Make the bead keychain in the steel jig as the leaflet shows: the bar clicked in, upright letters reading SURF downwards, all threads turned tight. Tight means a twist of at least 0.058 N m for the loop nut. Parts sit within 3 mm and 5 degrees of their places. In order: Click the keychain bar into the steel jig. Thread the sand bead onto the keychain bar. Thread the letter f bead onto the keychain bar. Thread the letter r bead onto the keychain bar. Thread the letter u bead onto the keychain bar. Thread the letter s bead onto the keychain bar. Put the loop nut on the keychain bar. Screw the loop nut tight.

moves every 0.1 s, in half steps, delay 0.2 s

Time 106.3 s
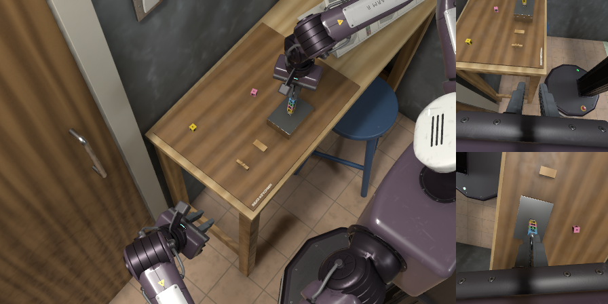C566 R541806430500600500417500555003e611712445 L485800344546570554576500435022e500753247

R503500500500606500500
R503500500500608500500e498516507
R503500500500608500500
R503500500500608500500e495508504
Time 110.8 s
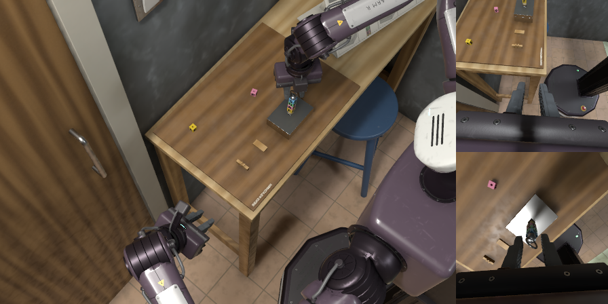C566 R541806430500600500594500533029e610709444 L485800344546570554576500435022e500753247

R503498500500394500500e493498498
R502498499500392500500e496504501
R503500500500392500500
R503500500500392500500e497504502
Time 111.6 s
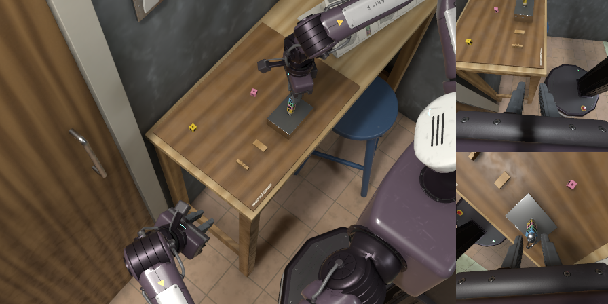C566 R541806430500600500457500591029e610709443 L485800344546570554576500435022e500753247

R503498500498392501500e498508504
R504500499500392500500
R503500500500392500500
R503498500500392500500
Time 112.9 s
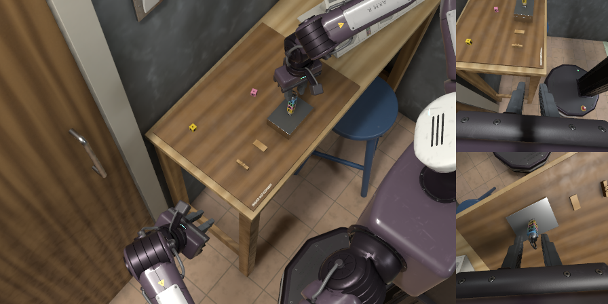C566 R541806430500600500412500452028e609703439 L485800344546570554576500435022e500753247

hold
hold
hold
hold
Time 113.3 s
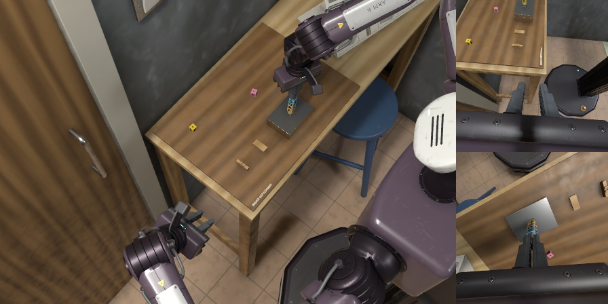C566 R541806430500600500412500452002e610703439 L485800344546570554576500435022e500753246

R504500499500546500508
R504500499500590500500
R504500499500602500500
R504500499500604500500e498536524
R504500499500604500500
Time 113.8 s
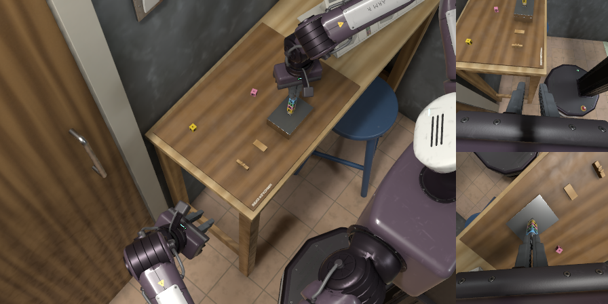C566 R541806430500600500400500494003e610706442 L485800344546570554576500435022e500753246

R504500499500604500500
R503500500500604500500e496516508
R503500500500604500500
R503500500500604500500e495514506
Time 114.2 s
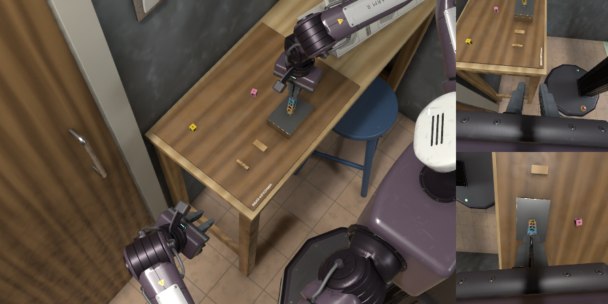C566 R541806430500600500427500568003e611712446 L485800344546570554576500435022e500753246

R503500500500604500500
R503500500500604500500
R503500500500604500500e497508502
R503500500500604500500e496498498
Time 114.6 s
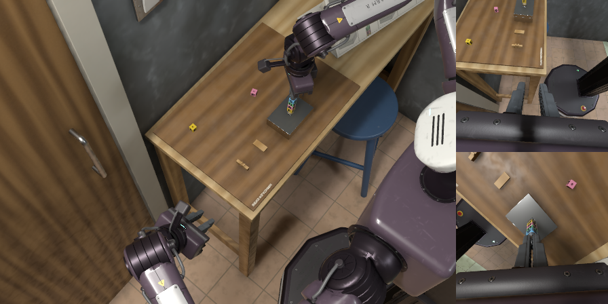C566 R541806430500600500498500600003e611716448 L485800344546570554576500435022e500753246

R503500500500604500500e494492495
R503500500500604500500
R503500500502604499500e496506501
R504500502502604499500e494496495
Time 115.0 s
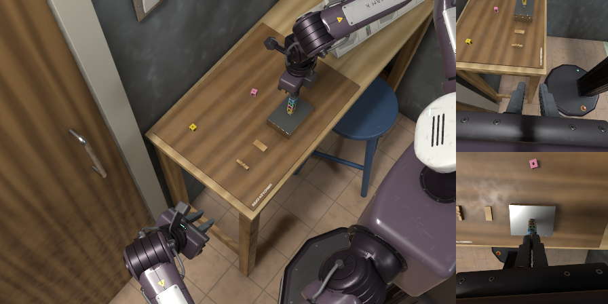C566 R541806429500600500571500571003e611716448 L485800344546570554576500435022e500753247

R504500502500606500500
R504500502500606500500e496498498
R504500502500604500500e492490493
R504500502502604499500
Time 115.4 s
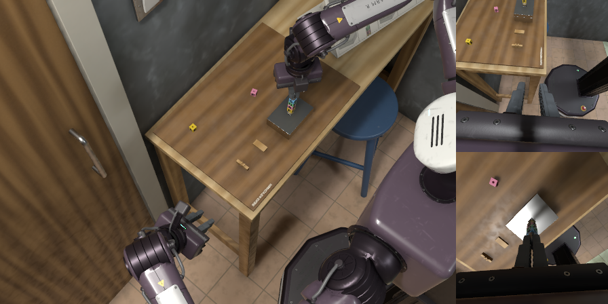C566 R541806429500600500600500497003e611715447 L485800344546570554576500435022e500753247

R504500502502598499500e494506502
R504500502500560500508
R506500501500520500500
R506500501500504500508
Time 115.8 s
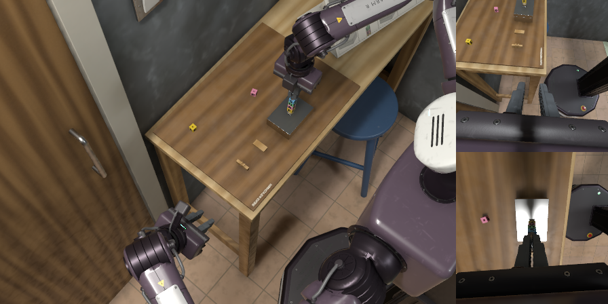C566 R541806429500600500573500431003e611716448 L485800344546570554576500435022e500753247

hold
hold
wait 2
R504500502500500500529
hold
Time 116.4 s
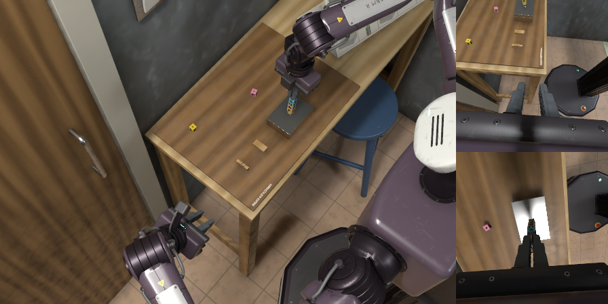C566 R541806429499600500570500428004e611716448 L485800344546570554576500435022e500753247

hold
hold
R503488498
R503468498e501476487
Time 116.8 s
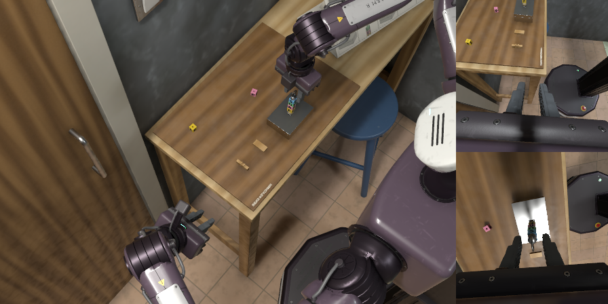C566 R541806430500600500570500428033e611716448 L486800344546570554576500435022e500753247

R506450498500500500527e507464482
R512436496e515454477
R519432491e521452475
R526436488e527452473
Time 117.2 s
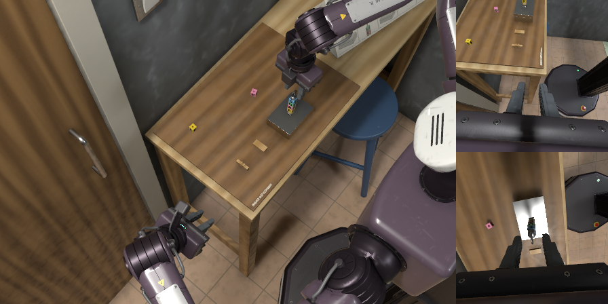C566 R542798429500600500570500428033e614708444 L485800344546570554576500435022e500753246

R529450486e527460476
R525462489
R515478494
R508492497
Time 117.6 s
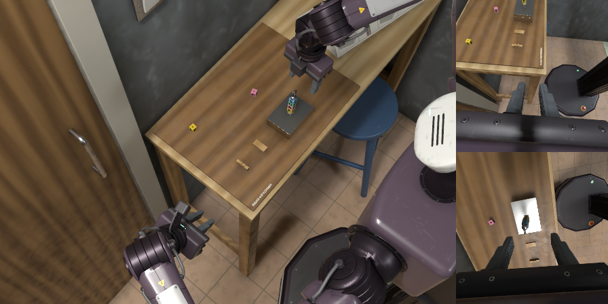C566 R547785427500600500570501428060e621700440 L486800344546570554576500435022e500753247

hold
hold
hold
hold
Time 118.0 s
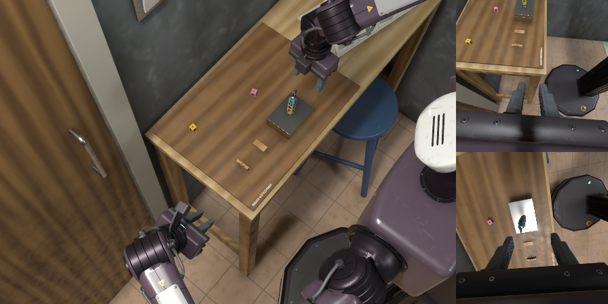C566 R548783426500600500570500428060e621700440 L485800344546570554576500435022e500753247

hold
R506498501
hold
hold
hold
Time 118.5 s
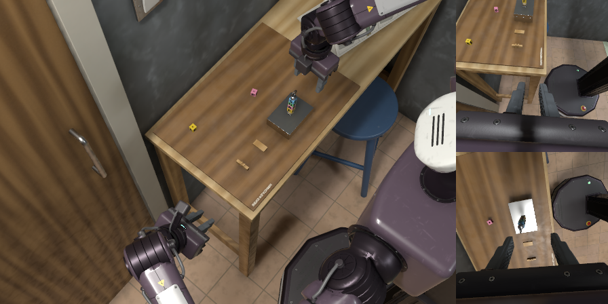C566 R548783426500600500570500428060e622700440 L485800344546570554576500435022e500753247

hold
hold
hold
hold
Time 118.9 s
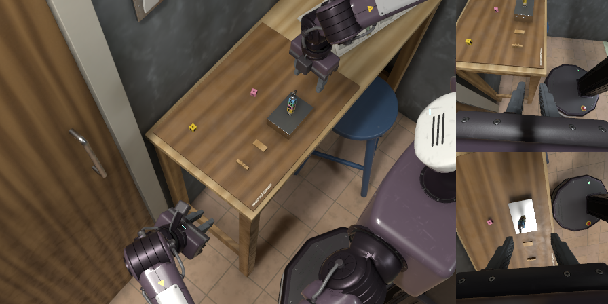C566 R548783426500600500570500428060e622700440 L485800344546570554576500435022e500753247

hold
hold
hold
hold
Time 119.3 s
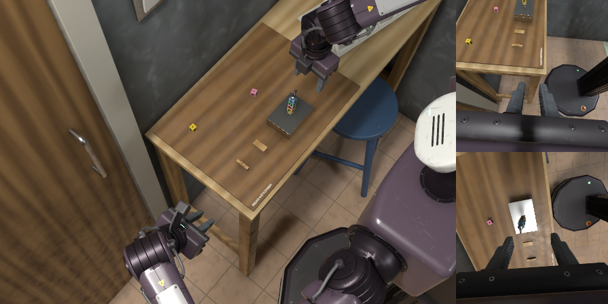C566 R548783426500600500570500428060e622700440 L485800344546570554576500435022e500753247

done
